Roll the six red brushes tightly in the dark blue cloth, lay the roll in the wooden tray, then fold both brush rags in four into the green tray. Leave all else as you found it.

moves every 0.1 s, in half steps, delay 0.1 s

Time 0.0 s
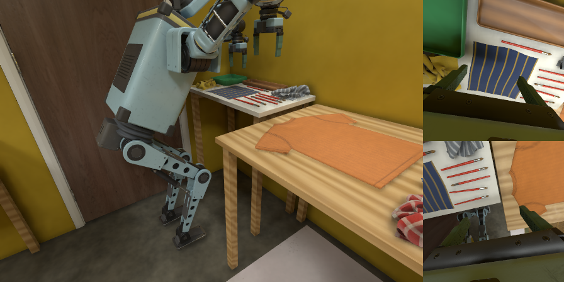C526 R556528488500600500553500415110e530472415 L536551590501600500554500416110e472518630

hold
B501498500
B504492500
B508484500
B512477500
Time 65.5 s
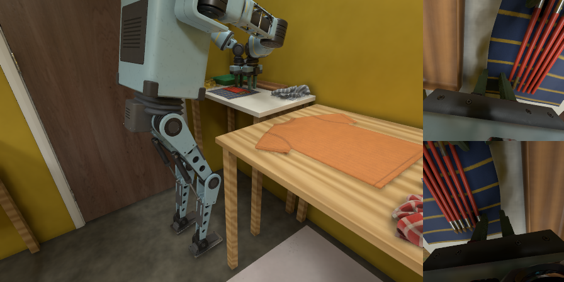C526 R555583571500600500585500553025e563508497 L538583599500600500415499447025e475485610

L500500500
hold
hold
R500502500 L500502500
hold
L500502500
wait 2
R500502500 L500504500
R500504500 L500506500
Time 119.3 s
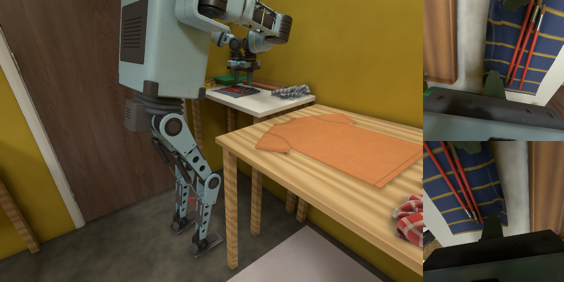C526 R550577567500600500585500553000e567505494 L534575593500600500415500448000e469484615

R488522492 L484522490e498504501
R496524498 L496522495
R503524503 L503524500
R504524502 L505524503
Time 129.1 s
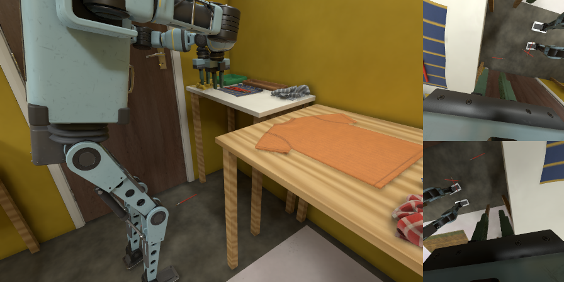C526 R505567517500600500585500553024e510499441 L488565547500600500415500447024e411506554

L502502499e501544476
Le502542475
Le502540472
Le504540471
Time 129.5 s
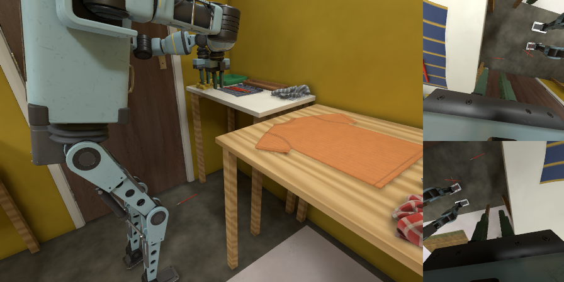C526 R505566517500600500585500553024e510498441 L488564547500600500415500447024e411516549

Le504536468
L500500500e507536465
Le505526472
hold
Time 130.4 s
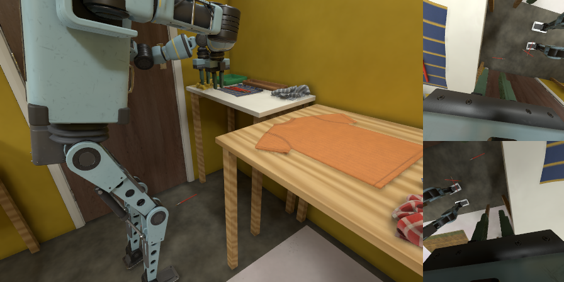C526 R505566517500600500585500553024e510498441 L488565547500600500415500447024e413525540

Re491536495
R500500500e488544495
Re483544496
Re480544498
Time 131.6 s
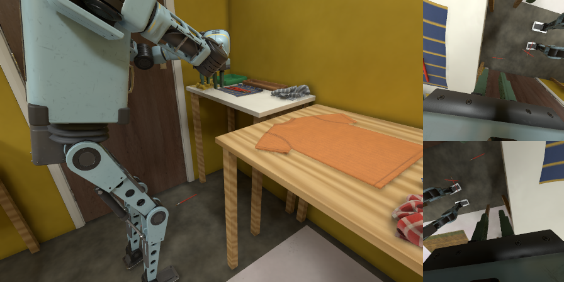C526 R505566517500600499585501553024e497521442 L488564547500600500415500447024e413525541

hold
hold
R502502480502502499500 L492514496500498500500
R501504457502506499500 L482530494500494500500
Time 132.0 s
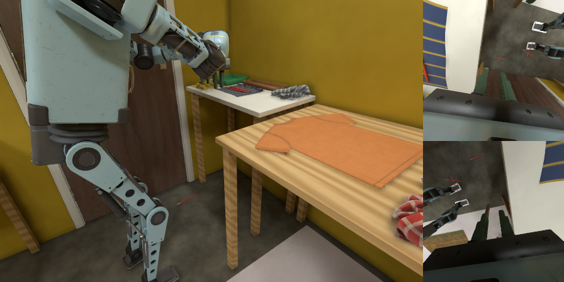C526 R505566515500600500585500553024e496524440 L488566547500600500416500446024e412526540

R502508433501508502500 L473546489500490500500
R502508418500510500500e533528421 L467554486500486500500
R502510409500510500500e549510409 L464562486500484500500
R501508408500510500500e557494406 L464562486502486499500
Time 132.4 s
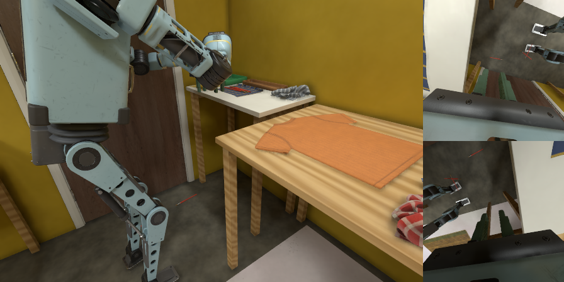C526 R505568501501600501588499547024e500530429 L482575544500600500420500440024e407532539

R501510408498512501500e557484406 L462564485500486500500
R501510408498512501500e549478406 L462562485500484500500
R501510408498510501500e532486408 L464560486500484500500
R499510409500510503500e515498409 L463560487500486500500
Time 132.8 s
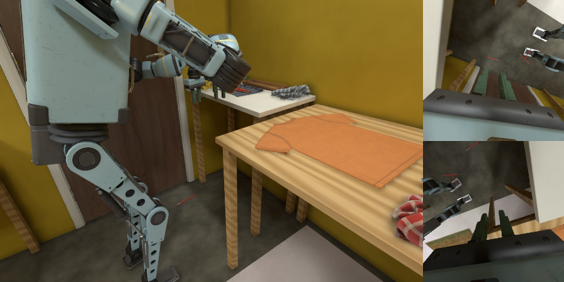C526 R506570481501600501592499540024e512528408 L474589541500600500428500431024e398540537

R497514409500512503500e505504407 L457560489500486500500
R495514410500514500500 L454558489500486500500
R489514412500518500500 L450556493500486500500
R486518412500520500500 L442556494500486500500
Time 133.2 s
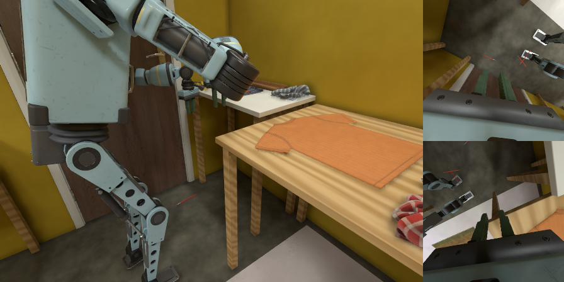C526 R504572461500600501595499530024e513528387 L464602539500600500436500423024e388546534

R484520412498522501500 L436554496500484500500
R481520412498522501500 L436552499500484500500
R479520413500522500500 L435552500500486500500
R481518415500522500500 L435550497500486500500
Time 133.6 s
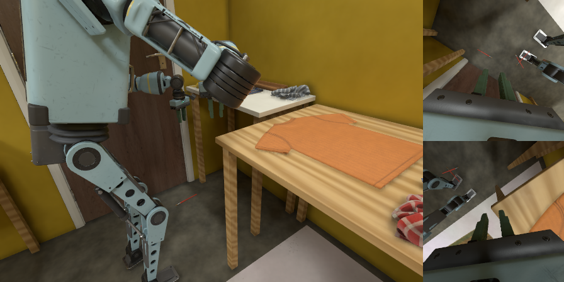C526 R500576441500600501599500514024e510526367 L450614538500600500445500416024e375550531

R481520412498522501500 L433552498500486500500
R479520413498522501500 L433552498500486500500
R481520415500524500500 L433552498500484500500
R482524416500524500500 L435550497500484500500
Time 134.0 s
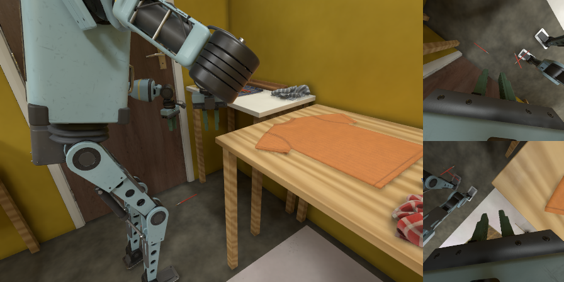C526 R496580422500600501600500497024e506517348 L436626538500600500455500411024e362552529

R484536419500524500500 L431546493500484500500
R486548428500524500500 L429542489500484500500
R495564444500522500500 L439532486500482500500
R502578459500522500500 L449522486500480500500
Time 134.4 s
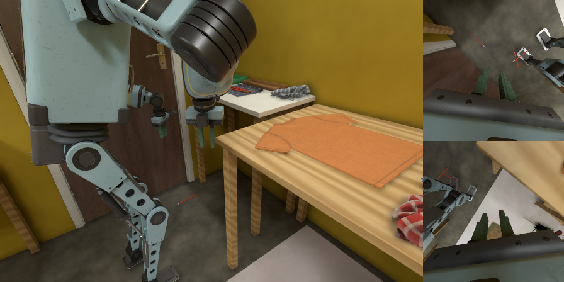C526 R492589405501600501598499479024e502505335 L421636536500600500467500406024e351552525

R505584472501520502500 L455514483500480500500
R506588479500520503500 L455512483500480500500
R507590484500518500500 L453512482500480500500
R507588484500518500500 L455510483500482500500
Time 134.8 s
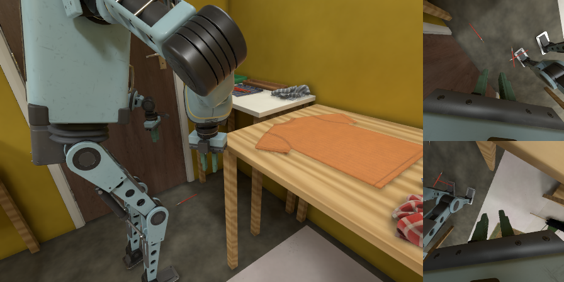C526 R493611399500600501593500463024e497512335 L409639532501600500483500401024e340551520

R509588482500520500500 L456510482500482500500
R507584484500518500500 L458510481500482500500
R504568486500514500500 L466508484500486500500
R502550490500510500500 L475504489500490500500
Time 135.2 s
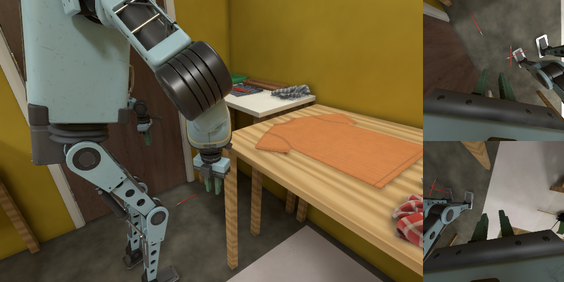C526 R495627395500600501588501452024e493520337 L401641529501600500495500400024e334550517

R503526495500506500500 L486502496
hold
hold
hold
hold
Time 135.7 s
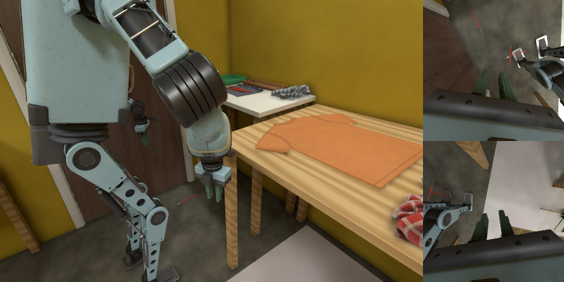C526 R495632394500600501586501449024e491524338 L398641528501600500498500400024e331549516

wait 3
L499502498
R497506500 L497506497498498501500
R495516497e496516498 L496516495e500516494
R493524495498500501500e497526497 L495524497500500503500e497526497
R495532497e500534497 L493532495e496532501
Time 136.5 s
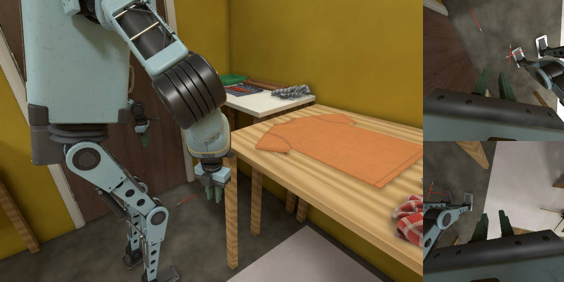C526 R495634394500600501586501449024e491525338 L398643527500600499499499400024e331550515

R502534499e503536497 L501534502e497536505
R500542500e502542499 L500542500e500542506
R500548500e498548501 L501548502e501544504
R501552502e497550503 L501550502e504544502
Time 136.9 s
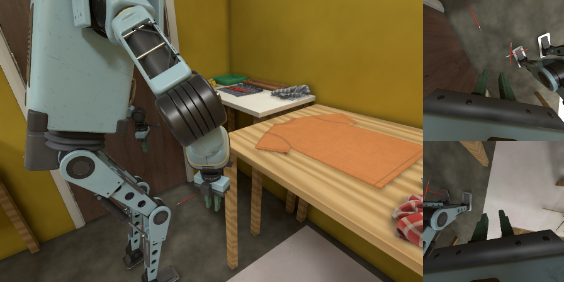C526 R494644393499600500586501449024e491537338 L396653526499600499499499400024e331561516

R503544500e498544501 L503544500e501542502
R503538500e502540499 L501538502e500540503
R501538502e502540499 L501536502e500540503
R501538502e500540500 L501538502e500540503
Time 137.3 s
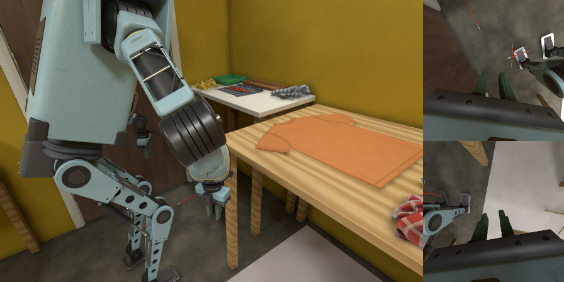C526 R494652393499600500586501449024e491544338 L397662526499600499499499400024e331568516

R501540502e500542500 L501542502e501540502
R503538500e500540500 L501538502e500538503
R501540502e498540501 L503540500e501538502
R500540500e498538501 L501538502e501536502
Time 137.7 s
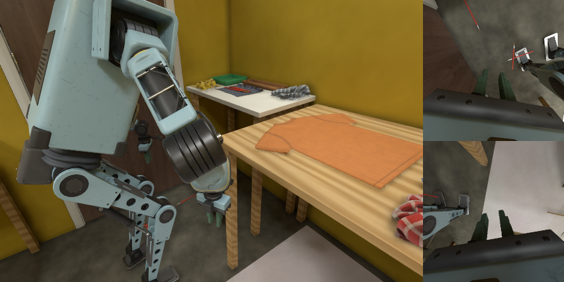C526 R494662393499600500586501449024e490555338 L397672527499600500499500400024e332579517

R501538502e498538501 L500538500e500536500
R503536500e500538500 L501536502e500536500
R501536502e500538500 L503536500e500536500
R501540502e497540500 L501540502e501536502
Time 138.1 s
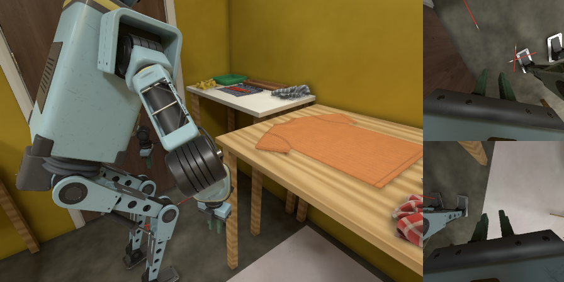C526 R494671393499600500586501449024e490563338 L397680527499600500499500400024e332587517

R501540502e497540500 L500540500e501536502
R500542500e497540500 L500542500e502536499
R500540500e498538501 L501540502e500536500
R500540500e498540501 L501540502e501536502
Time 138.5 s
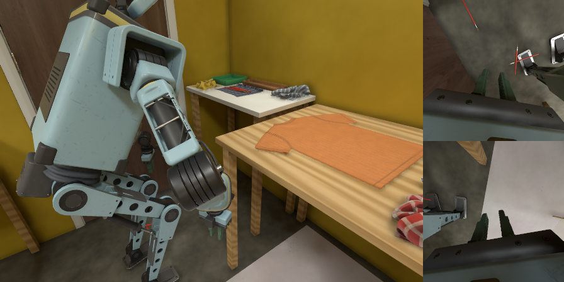C526 R494678393499600500586501449024e490570338 L397688527499600500499500400024e332593517

R501538502e498538501 L501538502e498536501
R501542502e498540501 L500540500e500536500
R500542500e498540501 L500542500e501538502
R500540500e499538498 L501540502e501538502
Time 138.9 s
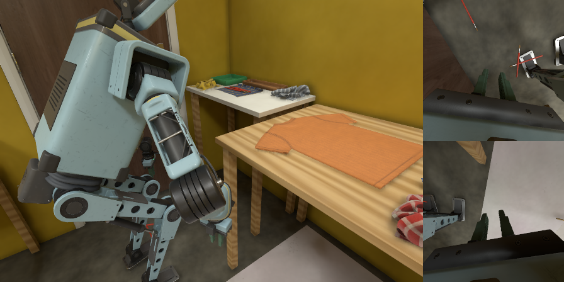C526 R494687394499600500586501449024e490579339 L398697527499600500499500400024e333601517

R500538500e499538498 L501538502e500536503
R501542502502500499500e498540501 L500542500e501538502
R501542502e498540501 L500542500e501538502
R500540500e498540501 L500540500502500499500e500538503
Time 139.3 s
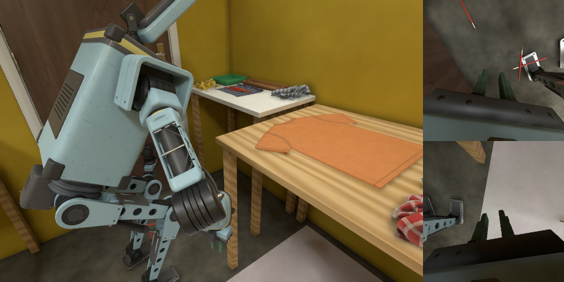C526 R495696394499600500586501449024e489588339 L398706527499600500499500400024e333610518

R500538500e500538500 L501538502e498536504
R503534500e502536499 L501534502e497536503
R501526502e503530497 L504524502e495532504
R501516502e500520497 L502516499e497522503
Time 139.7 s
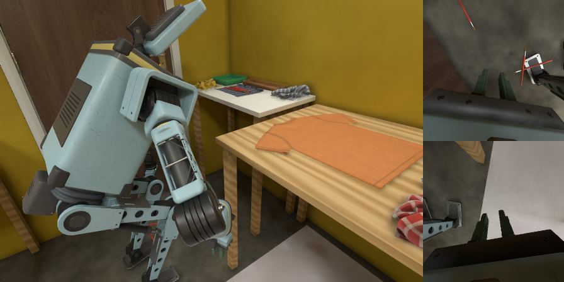C526 R495706394499600501586501449024e489598339 L398715528500600500499500400024e333620519

R503508500e496510498 L500508500e498508501
R502504499499500498500e496506501
hold
hold
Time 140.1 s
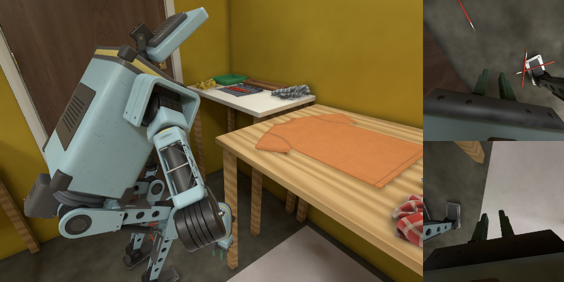C526 R495707394500600500586500449024e489599339 L398716528500600500499500400024e333621519

L500502500
hold
R499506498 L500506500
R499518498e493516498 L499518498e500514500
R499532498e492534499 L497532497e500530503
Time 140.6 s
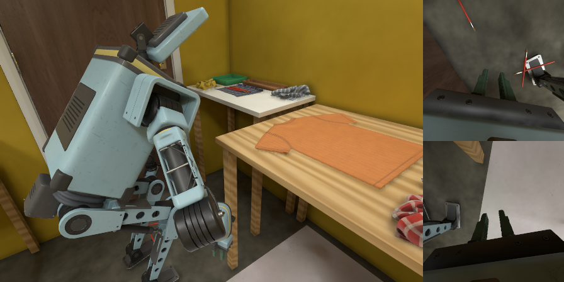C526 R495707394500600500586500449024e489599339 L398717528500600500499500400024e333621519

R496546498e492546499 L497546497e500540503
R499554498e490552503 L499554498e504544502
R499550498e494548502 L500550500e504544502
R501542502e498542501 L501542502e501542504
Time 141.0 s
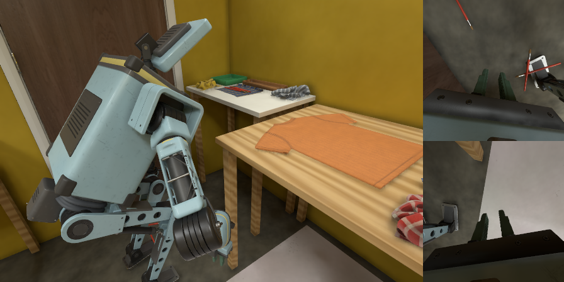C526 R494717394500600500586500449024e487609339 L398726527500600500499500400024e333629519

R501540502e498540501 L501540502e500540506
R501542502e496542501 L501542502e501540504
R501538502e496540501 L501538502e501538504
R500536500e497536500 L501534502e500536503
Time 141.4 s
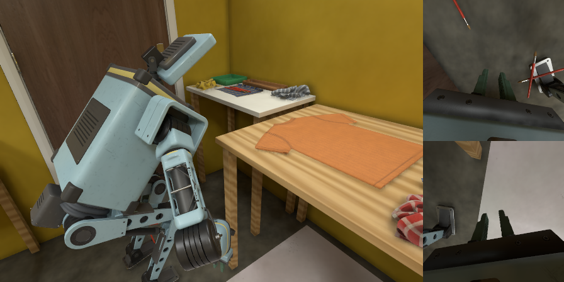C526 R495726394500600500586500449024e486618339 L398736527500600500499500400024e334638520

R503528500e497530497 L501526502e497532505
Re495518497 L501514502e495520504
hold
hold
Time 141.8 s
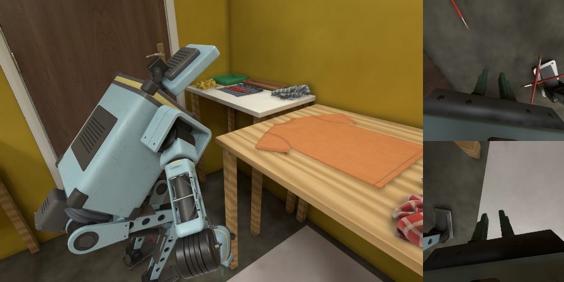C526 R495732394500600500586500449024e485624339 L398741528500600500499500400024e333645521

hold
L502502499499500498500
hold
R500502500
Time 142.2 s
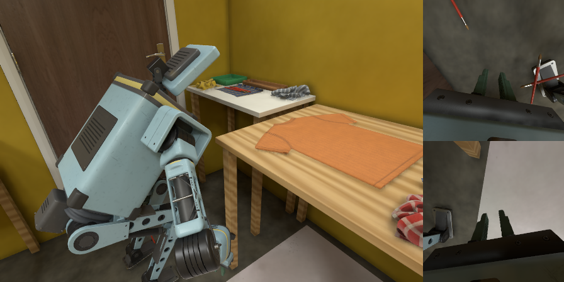C526 R495732394500600500586500449024e485624339 L398741528501600500499500400024e333645521

hold
hold
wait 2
L488502486498496501500
L476504471497492500497
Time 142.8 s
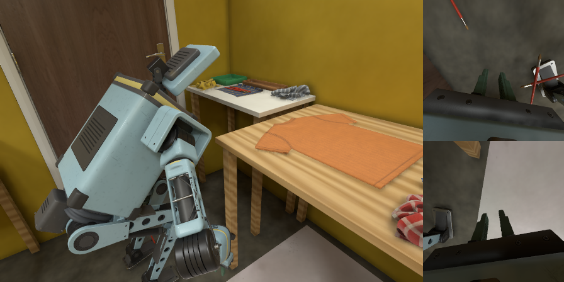C526 R495732394500600500586500449024e485624339 L398741527500600500499500400024e333645521

L464508454494488500500
L455510444492484499500
L450510437490484498500
L449510436490484498500
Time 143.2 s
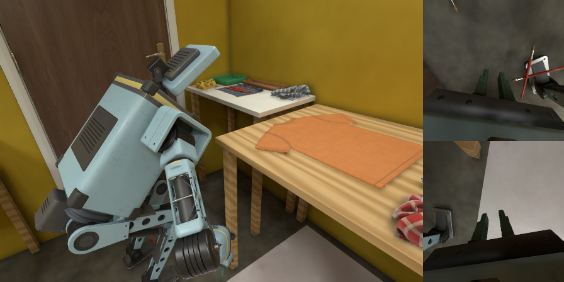C526 R495732394500600500586500449024e485624339 L389743517501600495509495401021e329642516

L451510439492482499500
L453510438492484499497
L455512434492486499500
L460516434494488500500
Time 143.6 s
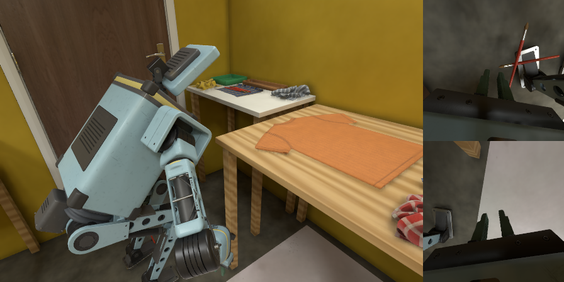C526 R495732394500600500586500449024e485624339 L379745503503599488521488403018e323636508

L466522432
L472524435
L479520447
L487516459
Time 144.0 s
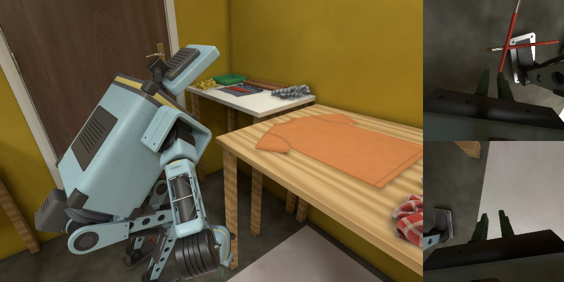C526 R495732394500600500586500449024e485624339 L371750488504599487525486404018e322634498

L492508478
hold
L501500502
hold
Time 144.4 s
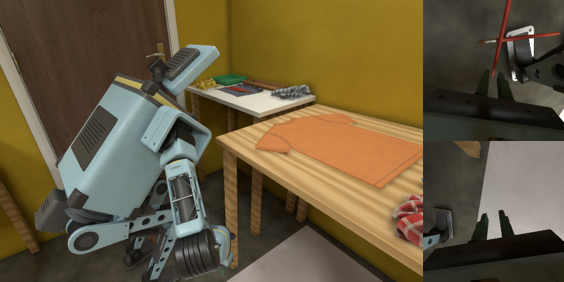C526 R495732394500600500586500449024e485624339 L370752484504599487525486404018e323634494

hold
hold
L502506499
L503512500
L504518499
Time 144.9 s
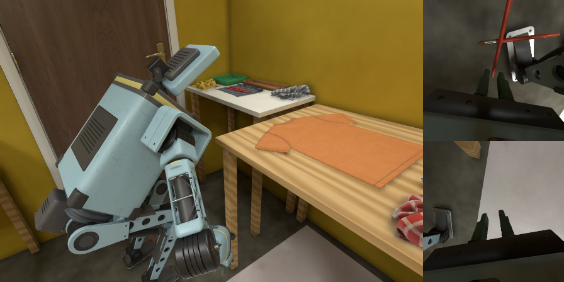C526 R495732394500600500586500449024e485624339 L370753484504599487525486404018e323635494

L507520499
L509522498
L506522498
L506518498
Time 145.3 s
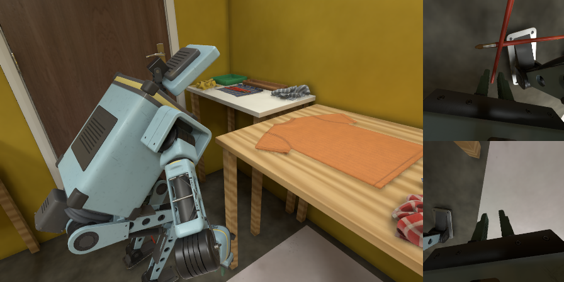C526 R495732394500600500586500449024e485624339 L372757484504599487525486404018e326638493

L504512499
L503506500
hold
hold
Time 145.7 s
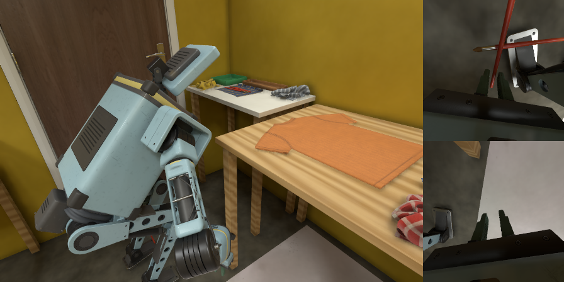C526 R495732394500600500586500449024e485624339 L373759484504599487525486404018e328640493

L500500500500498500500
hold
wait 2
L500500500500500500494
hold
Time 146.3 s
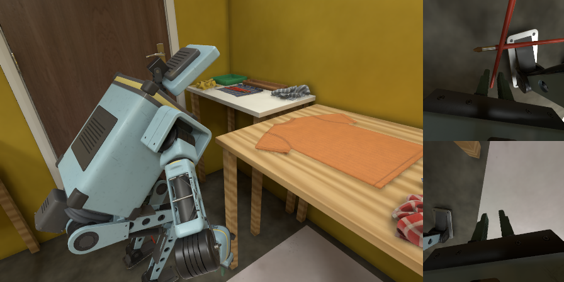C526 R495732394500600500586500449024e485624339 L373759484504599487525486404018e328640493

L500500500500500500496
hold
L500500500500500500497
hold
L500500500500500500497
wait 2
L497490503
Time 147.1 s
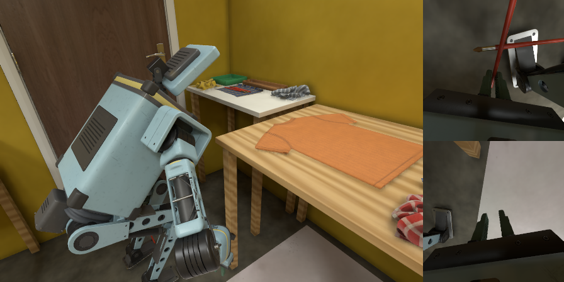C526 R495732394500600500586500449024e485624339 L373759484504599487525486404010e328640493

L495478507
L497466515
L499460527500498500500
L503462547504488502500
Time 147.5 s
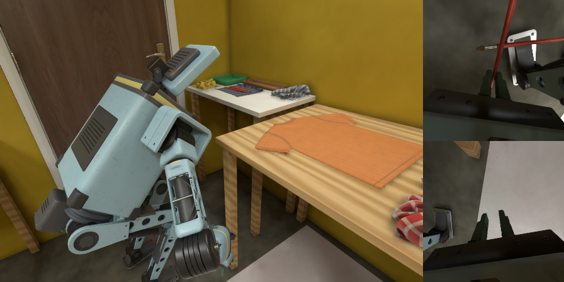C526 R495732394500600500586500449024e485624339 L372754486504599487526486404010e324636495

L508464566509476505500
L512466579512472505500
L514464582512474505500
L520462577511478504500
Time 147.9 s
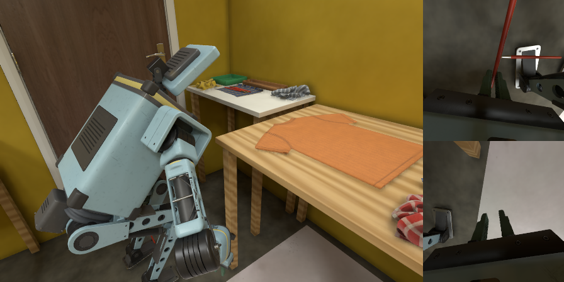C526 R495732394500600500586500449024e485624339 L374747499503600493540492408010e322633496

L528456571508484504500
L536448561505496503500
L544444552503508500500
L549442545502512499500
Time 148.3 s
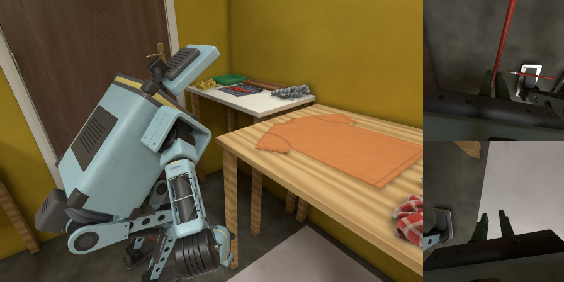C526 R495732394500600500586500449024e485624339 L380737515500600499550499413010e321633499

L550440541500512500500
L550440541500512500500
L548442541500512500500
L549442540500510500500
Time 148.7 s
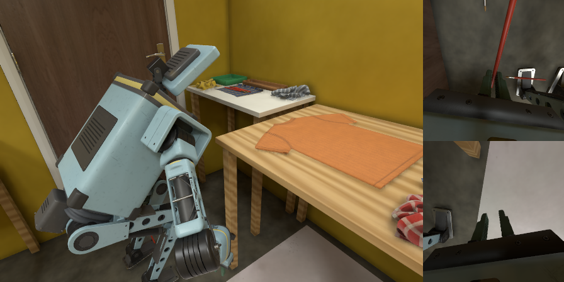C526 R495732394500600500586500449024e485624339 L390723524501600500542500409010e322635508

L549442540500510500500
L540452535500510500500
L528468524500506500500
L515484511
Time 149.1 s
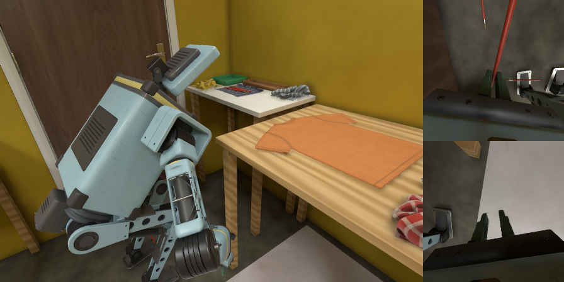C526 R495732394500600500586500449024e485624339 L400711533501600500534500406010e326639518

hold
hold
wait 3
L500502500
hold
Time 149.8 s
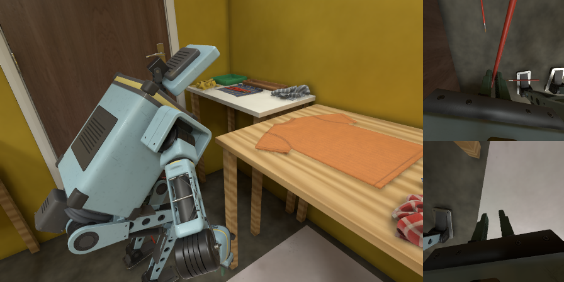C526 R495732394500600500586500449024e485624339 L402709534501600500534500406010e327640519

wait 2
R500498500 L500498500
R501490502e496492498 L500490500e500492503
R501480502502500499500e490484498 L498480501e498482504
R500472500e490474498 L501470502e500472503
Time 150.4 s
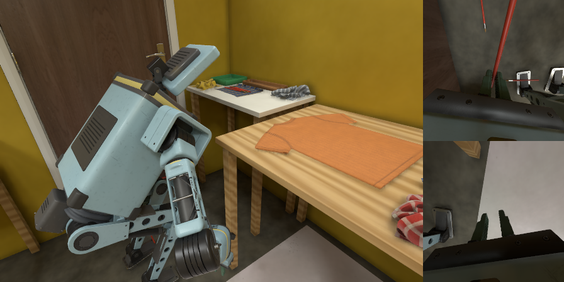C526 R495731394500600500586500449024e485624339 L402708534501600500534500406010e327639519

R500464500e490468498 L501464502e500466503
R501456502e492462496 L501456502e498460501
R500448500e493456495 L500448500e497458503
R500446500e495454494 L500446500502502499500e497456503
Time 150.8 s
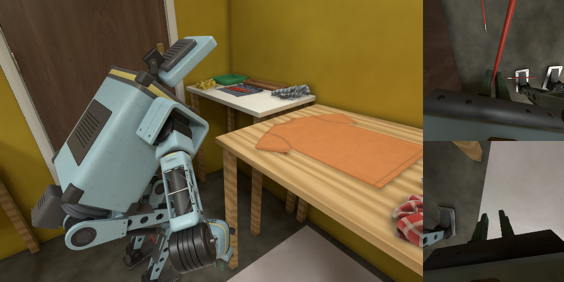C526 R495723394501600501586500449024e483617338 L402700534501600500534500406010e327632520

R500454500e493460495 L500454500e498460501
R501462502e492466499 L500462500500500500500e500464500
R501464502e492466499 L500462500e501464502
R500460500e493462498 L500460500e500462500
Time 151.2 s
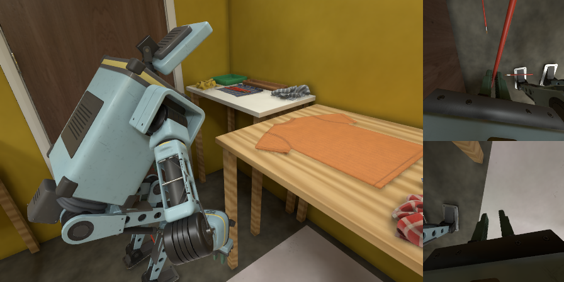C526 R496712394501600501586500449024e481608337 L402689534501600501533500406010e327623520

R500460500e493462498 L500462500e502462499
R500460500e493462498 L500460500e502462499
R500458500e495462497 L501458502e500460500
R500460500e493464498 L500460500e500462500
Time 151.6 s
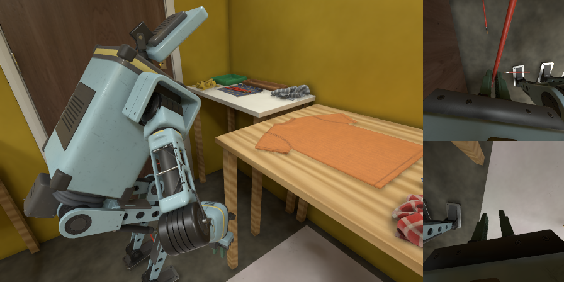C526 R496703394501600501586500449024e480600337 L403680534501600500533500406010e327614520

R500460500e495462497 L500460500e500462500
R498462501e496464498 L500462500e500462500
R498460501e496462498 L500460500e501462502
R500462500e496464498 L500462500e498462501
